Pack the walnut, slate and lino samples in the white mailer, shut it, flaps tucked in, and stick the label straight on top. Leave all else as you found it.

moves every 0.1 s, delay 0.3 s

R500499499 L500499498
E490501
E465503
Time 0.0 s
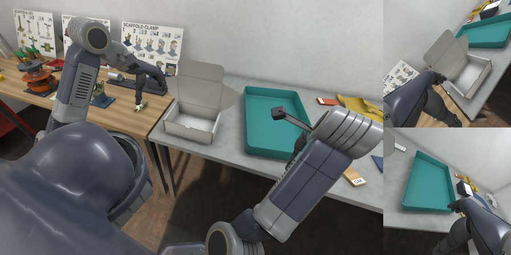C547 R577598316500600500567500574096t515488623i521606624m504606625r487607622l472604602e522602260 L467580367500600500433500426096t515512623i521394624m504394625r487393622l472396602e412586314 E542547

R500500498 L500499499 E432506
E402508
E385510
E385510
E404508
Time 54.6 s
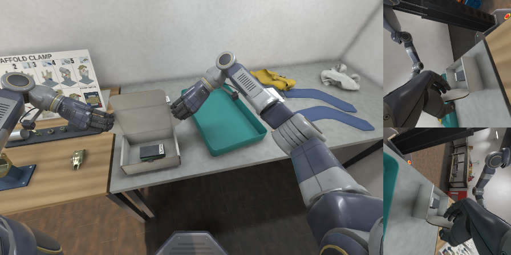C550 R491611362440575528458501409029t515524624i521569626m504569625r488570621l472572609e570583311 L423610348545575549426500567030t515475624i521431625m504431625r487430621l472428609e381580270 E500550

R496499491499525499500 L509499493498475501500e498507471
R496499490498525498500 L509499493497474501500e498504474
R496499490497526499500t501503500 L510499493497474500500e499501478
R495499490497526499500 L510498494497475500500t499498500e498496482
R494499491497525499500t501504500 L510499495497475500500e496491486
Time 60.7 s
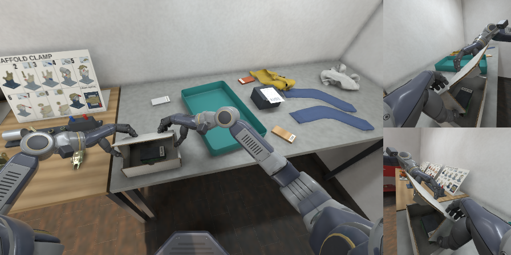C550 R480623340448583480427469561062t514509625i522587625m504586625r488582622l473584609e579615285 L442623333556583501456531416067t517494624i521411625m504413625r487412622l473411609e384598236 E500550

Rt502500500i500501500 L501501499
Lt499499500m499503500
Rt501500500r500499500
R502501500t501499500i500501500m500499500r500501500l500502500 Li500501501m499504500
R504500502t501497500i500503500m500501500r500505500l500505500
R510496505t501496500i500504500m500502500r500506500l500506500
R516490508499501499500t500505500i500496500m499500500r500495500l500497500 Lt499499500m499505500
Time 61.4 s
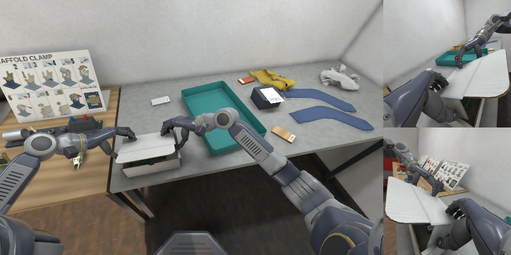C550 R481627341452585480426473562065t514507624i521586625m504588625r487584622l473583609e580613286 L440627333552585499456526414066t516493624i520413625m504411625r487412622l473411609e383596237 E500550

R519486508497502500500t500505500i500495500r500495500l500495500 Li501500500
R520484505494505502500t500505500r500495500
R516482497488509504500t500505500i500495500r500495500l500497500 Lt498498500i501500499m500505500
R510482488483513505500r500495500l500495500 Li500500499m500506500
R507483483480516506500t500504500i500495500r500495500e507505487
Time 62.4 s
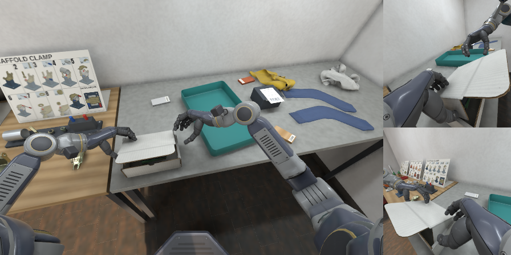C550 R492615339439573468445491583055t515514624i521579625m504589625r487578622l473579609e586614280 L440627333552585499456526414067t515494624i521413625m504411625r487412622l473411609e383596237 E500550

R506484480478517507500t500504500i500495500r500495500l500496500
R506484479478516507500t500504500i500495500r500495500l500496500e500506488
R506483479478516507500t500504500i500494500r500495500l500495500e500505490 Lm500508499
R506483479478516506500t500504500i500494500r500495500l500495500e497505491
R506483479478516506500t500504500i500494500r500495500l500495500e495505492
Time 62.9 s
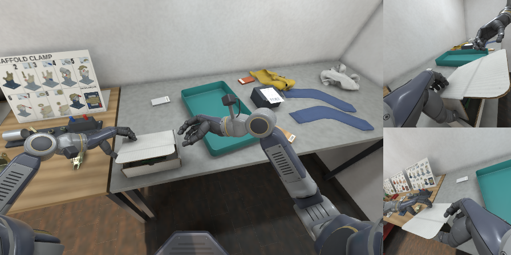C550 R495604327418546466476526594044t515520625i521570626m504589625r487569622l473572609e585620270 L440627333552585499456526414067t515494624i521413625m504411625r487412622l473411609e383596237 E500550

R505484479479516507500t499504500i500494500r500495500l500495500e495504494 Lm499508500
R499486480481514506500t499505500i500494500r500495500l499495500
R492488481483512505500t500505500i500494500r500495500l499495500
R481492484488509504500t500505500i500494500r500495500l500495500
R470496487493505503500t500505500i500494500r500494500l500494500
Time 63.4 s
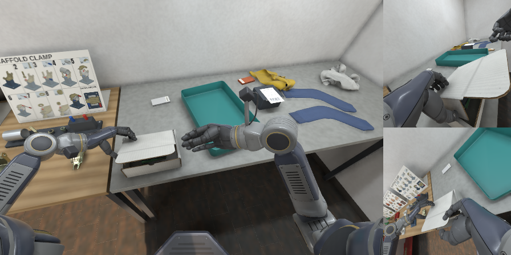C550 R497593316405523481499561579034t515526625i521561626m504589625r487561622l473564609e583623265 L440627333552585499456526414066t515494624i521413625m504412625r487412622l473411609e383596237 E500550

R460500490t500505500i500495500r500495500l500494500
R455502492t500505500e483491530 Lt499497500m500509499
R453503492t500505500e480490531
R453503492t500505500e474490530
R453503491t500505499e470490527
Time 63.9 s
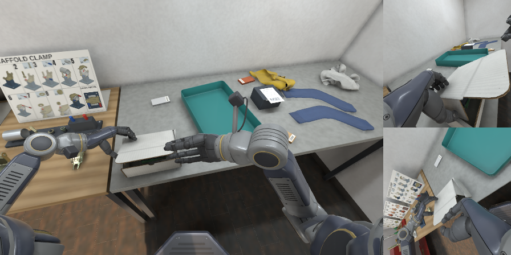C550 R484589309401514491505575566022t515534625i521553626m504589625r487552622l472555609e578622273 L440626333552585500456526414066t514494624i521413625m503412625r487412622l473411609e383596237 E500550

R453503492i500499499r500502500l500501500e467489524
R455503492t501508497i500495498m500497500r500511500l500511500e467488521 Lm501509499
R459503493500501500500t500503500i500499499r500501500l500504500e468489517 Lm501509500
R470502495i500499500m500495500r500496500l500497500e476492510
R482501496m500495500r500494500l500494500e485495505
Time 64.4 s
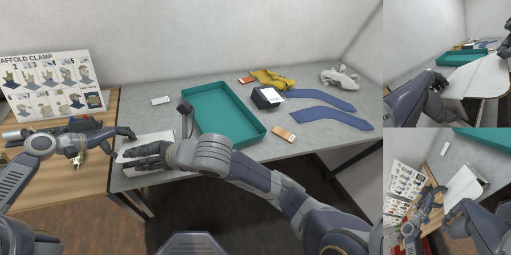C550 R457591304401514491504575566015t515540624i521551626m504589625r487551622l472553609e563616289 L440626333552585499456526414066t515494624i521413625m504412625r487412622l473411609e383596237 E500550

R493500498m500495500l500495500 Lm499509499
R499500499m500495500
Rm500495500r500499500 Lt499497501
Rm500495500
Rm500495500
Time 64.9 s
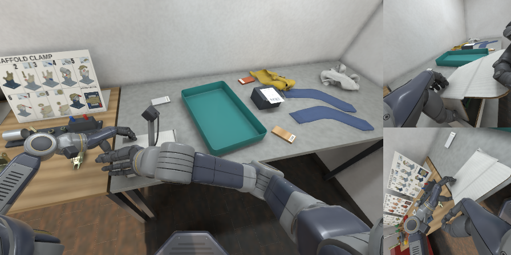C550 R443593302401514491505575566011t515541625i521552626m504583625r487552622l472554610e552612295 L440627333552585500456526414066t515494624i521413625m505412626r487412622l473411609e384596237 E500550

Rm500495500 Lt500497500
Rm500495500 Lt500498500
Rm500495500 Lt501499500i500503501m500504500r500507500l500505500
R501502500m500495500 Lt501495500i500505501m500503500l500505500
R502504500501500501500m500495500 Ll500504499
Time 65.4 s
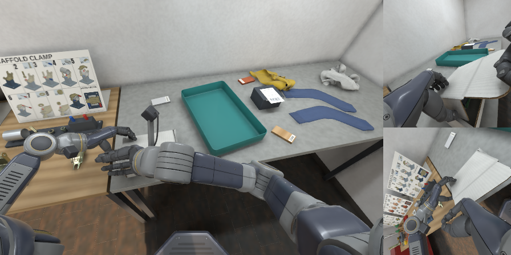C550 R443593302401514492505575566007t515541625i521552626m504574625r487551622l472553610e552612295 L440627333552585499456526414065t514493625i521413625m504413625r487412622l473411609e383596237 E500550

R502508501503500501500m500495500 Lt500496500i500503500m500502500r500501500
R502512502504499501500m500495500 L502502499
R503514502504500501500m500495500 L500503501
R503514501504500502500m500495500 L497504504500500499500t500498500i500502500
R502511498504500501500m500495500 L491507512501501498500t499499500i500501500m500501500r500501500
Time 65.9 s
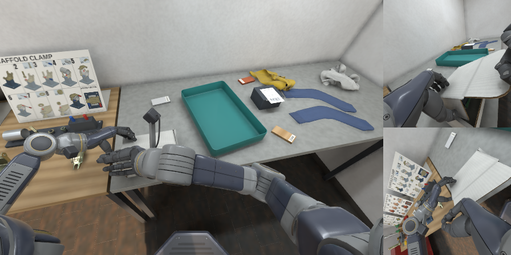C550 R443595303401513492504574567003t515541625i521552626m504566625r487551622l472553610e553614293 L440627333552585500456527414063t515492625i521416626m504412625r487417622l473419610e384596237 E500550

R502508497504500501500m500495500e506505493 L486511519502501497500t497500500i500498500m500498500r500499500
R501508496504500501500m500495500 L485515519503501497500t492501500i500496500m500496500r500497500l500498500
R501509495504500501500m500495500 L487518516504501497500t489498500i500499500m500499500r500499500l500501500
R502512493504500501500m500495500 L492519510t487499501l500501500
R502515494505500501500m500500499 L496519505i500501500
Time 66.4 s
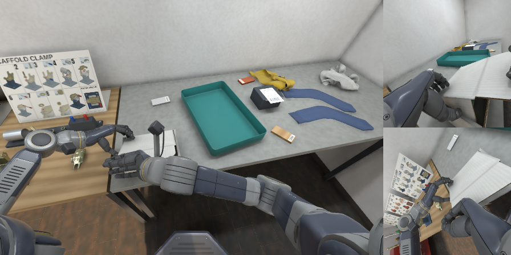C550 R443601303401512492502568573000t515541625i521552626m504558625r487551622l472553610e558619287 L437628338555584499456528415065t528495624i521416626m505413625r487417622l473417609e384598242 E500550

R501518494504500501500t501506498i500496498m500500499 L498516503t474498504
R501520494503500501500 L500514502t467498504
R502521495502500501500e508509477 Lt463499504e505506496
R501521496502500500500 Lt459498503
R501522498502500500500i499496499 L501513503506500502500t456498503
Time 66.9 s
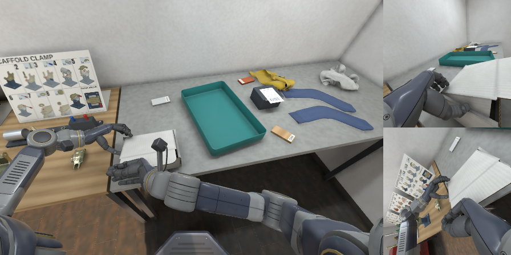C550 R444608300401511493501562579000t515542625i521552626m504553624r487551622l472553610e561625277 L433632342559581498456530415065t548494621i521415626m505412626r487416622l473418609e386601246 E500550

R501522499 Lt455498502
R500522500502501501500e507504483 Lt454497502
R500522500503501501500e507502487 Lt454497501
R500522503506500501500e508501488 Lt454497501
R499522506510500502500e508501489
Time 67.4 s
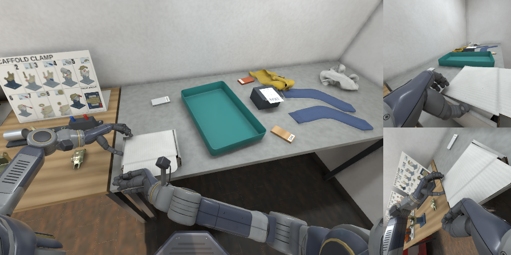C550 R445620298401510493500558581000t515543624i521552626m504553624r487551622l472553610e565629264 L433631342559581498456530415065t545494622i521415626m505412626r487416622l473418609e385600247 E500550

R499522508515501503500
R498521511519501504500m500502501
R498512513520500504500
R498500514518499504500 Lt455500500
R498490513511499503500 Lt457505499
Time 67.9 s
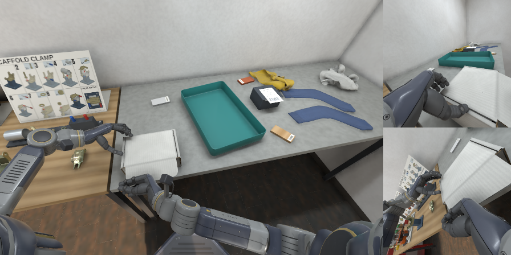C550 R444630298400508495499546589000t515543624i521552626m504551624r487551622l472553610e568630257 L433631342559581498457529415065t543494622i521415626m505412626r487416622l473418609e384600247 E500550

R498484514504500501500r500502500 Lt457507499
R498481516498501500500t501504499i500496499 L499518503t457508499
R497481517494500499500 Lt458509499r501504500
R498482517492500498500e493500514 Lt457511498
R498483516490499497500e495498524 Lt457512498r500505500
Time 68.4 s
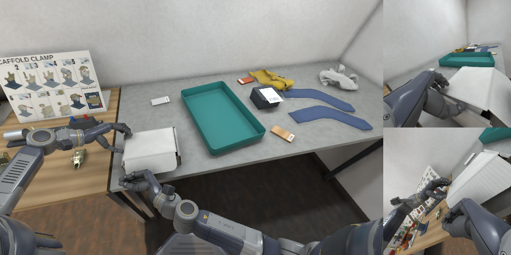C550 R443629303400503497497518598000t515543624i521552626m504552624r488549621l472553610e565632250 L433630343559581499457530415059t538488623i521415626m505412626r487413622l473418609e384600247 E500550

R497485518486499497500e499493541 Lt457513498r500505500
R496488521483500497500t500504498e499487553 Lt457514497
R496494519485500497500 Lt457515497r500505500
R496502516490500497500i500497499 Lt457515497
R497504512495500498500 Lt457515497
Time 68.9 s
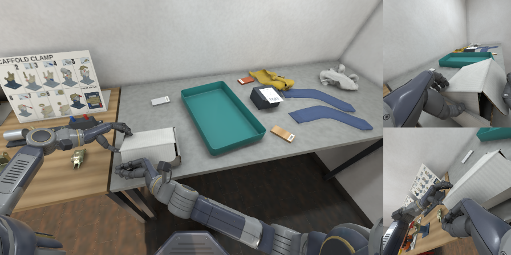C550 R442621308400506496498533595000t515542624i522552626m504552624r488550621l472553610e563631261 L433630342559580499457530415060t538489623i521415626m505412626r487414622l473418609e385600247 E500550

R498502508 Lt457516496
Lt457517496
hold
Lt458517496i500499500m500499500r500502500l500499500
L497519501
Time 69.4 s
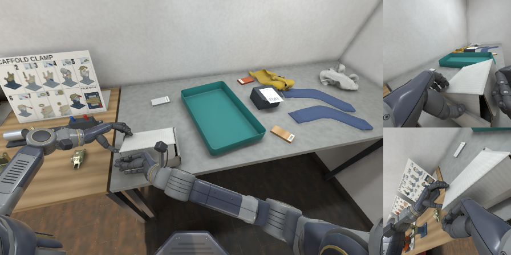C550 R441620313401509495500550586000t514542624i522550626m504551624r487551621l472553610e562627273 L433630343559580499457530415062t537491623i521415626m505412626r487416622l473418609e384600247 E500550

L497516501t459517496
L497512500504502504500t460516496r501501499
Ri500499499 L497507499t459515496i499497500r501502499l500497501
R499500504 L496503499504501503500t478505500i499499500m499501500r500495500l499492500
R499499500502500501500 L498503499t489497501i500502500m499502500
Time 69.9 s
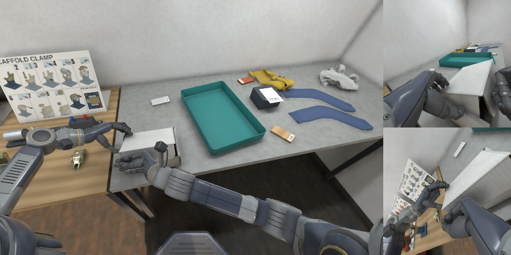C550 R441619313401509495500550586000t514541624i522550626m504550624r487551621l472553610e562627273 L433629342559581498457530415064t534492623i522414626m505411625r487417622l473417609e384599246 E500550

R499498497505500502500t501504499 L498500499504501501500t499493501
R501496493507500502500 L499499498t504494501i500503500r500501500l500506500
R502495491507501502500 Lt502502500i500496500m500501500r500499500l500504501
R501497493505501502500 L500500498r500498500l500498500
R500499497503500501500i500501500 Lr500498500l500495499
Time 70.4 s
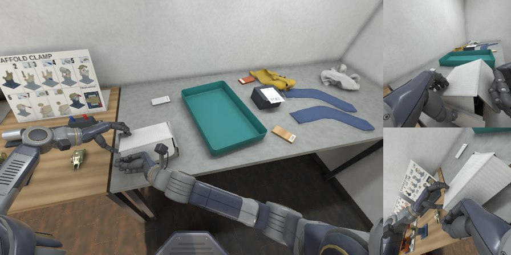C550 R442619312400508496500546589000t514541624i522549625m504552624r487551621l472553610e563627269 L433629341555583499454530416064t514492625i521415626m504411626r487412622l472409609e385598244 E500550

R500500499t501504498
hold
L501500499l500501500
hold
Ll501501501
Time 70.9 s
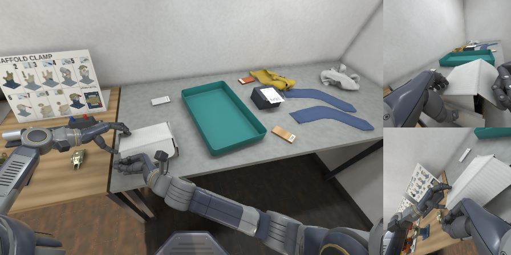C550 R441618310400507497500540592000t514541624i522549625m504553625r488551621l472553610e562629264 L432629341556583500454531416068t515494625i521411626m504411626r487411622l472409609e385599243 E500550

hold
L501500498
Ll499499500
Lm500501499
hold
hold
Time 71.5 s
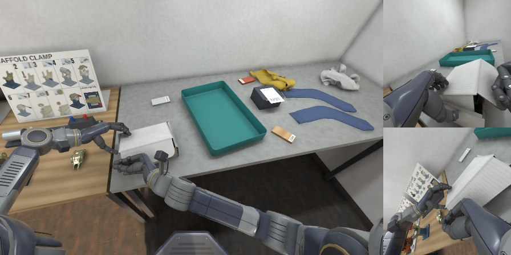C550 R441618310400507497500540592000t514541624i522549625m504553625r488551621l472553610e562629264 L432629340556583500454531416069t515495625i521411626m504410626r487411622l473410609e385599243 E500550

R503497494t500504499 L497498503t500502500i500499500m501500500r500498500l500498499
R505494489499499500500 L493496507500499500500e496494507
R505493488497495499500 L492500511500496499500m500499501r500499500
R505493488495492499500e512491521 L492507512501493499500
R506495489494491499500 L494511511501491499500
R505496491495492498500 L496511508501492499500t500498500i500501500m500502500r500502500l499499500
R503497494497495499500 L499509502t500495500
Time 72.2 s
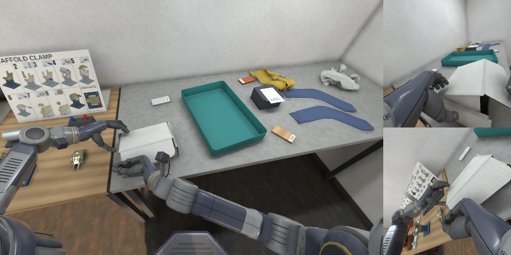C550 R443616307400508494497542590000t513541624i522549625m504553625r488551621l472553610e564629264 L429629344556583502457531415071t515496625i521410626m505410625r487409622l473410609e384598245 E500550

L501506498t500499500
L501503497500499500500t500494500i500503500m500502500
Lm500502500r500505500l500505500
R501500499 Lm500502500r500506500
Lt500505500i499502500m500499500r500499500l500498499
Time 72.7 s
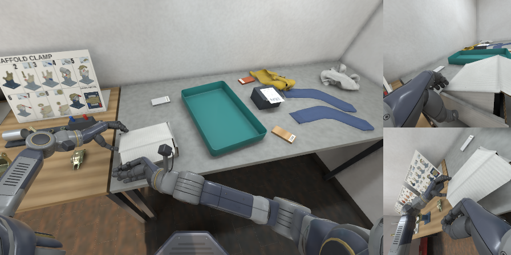C550 R444615302402508482489549586000t513541624i522549625m504553625r488551621l472553610e568625272 L427634347557582508466533412067t515493625i521411626m504412625r487411622l472410609e387602244 E500550

R501501499 Ll500497500
R501505500502500500500
R501510502504500501500 Ll501501501
R500510506504500501500 Ll501500500
R499505509504500501500 Ll500498500
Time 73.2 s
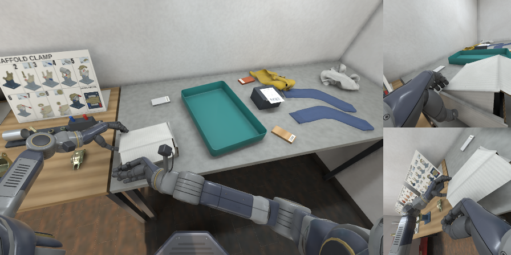C550 R444615302402508482488549586000t513541624i522549625m504553625r488551621l472553610e568625272 L427634347557582509467533411065t515492625i521411626m504412625r487414622l472411609e387602243 E500550

R498498511506500502500 Li500503500
R497493511508500503500
R497492512509500503500 Li500504500
R496492513508500503500
R496498515502500501500e497493516 Li499505500
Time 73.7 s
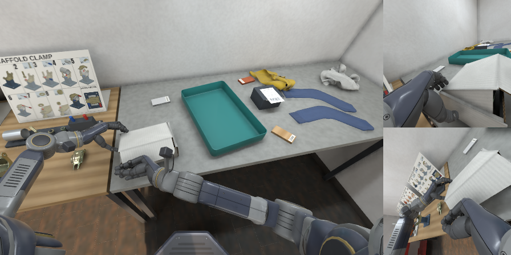C550 R444618306402508483488543589000t513541624i522549625m504553625r487551621l472553610e569626271 L427634347557582509467533411069t515495625i521410626m504412625r487411622l473410609e387602244 E500550

R496504515495500498500e498488524
R496507516489500496500e497485529 Li499506500
R496508515487500496500e497483530
R497507511489500496500 Li500506500
R498506508493500497500 Li500506500
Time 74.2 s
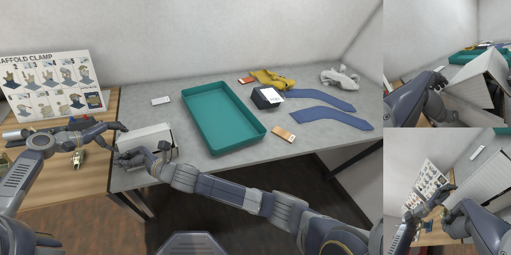C550 R441616314402507483487536593000t513541624i522549625m504552624r487551621l472553610e567623278 L427634347557582509467533411069t515495625i521410625m504412625r487411622l473411609e387602244 E500550

Li500506500
R500502501 Li500507500
hold
hold
R502501499498500500500 L503494493499500502500
